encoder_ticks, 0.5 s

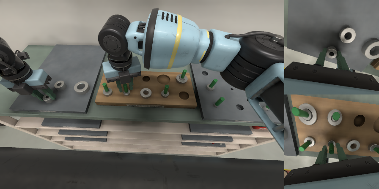R joints 114 0 -87 83 87 -92 64, 465 79 67, 1 1 -100, 33 -95 -1, 30. L joints 119 75 -98 117 -92 85 -129, 426 386 41, 0 0 -100, 16 -99 0, 33. Torso joints 405. Base. Head 3 56. Camera 185 3 438, 56 3 -83, 4 -100 0
3347,2051,1055,2997,3036,1002,2777,30,3405,2905,936,3379,1000,3014,577,33,405,0,0,2048,2077,2685

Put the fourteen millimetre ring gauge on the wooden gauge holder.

3388,2061,1076,3008,3073,977,2779,30,3434,2882,962,3382,1032,3058,596,0,404,0,0,2048,2077,2685
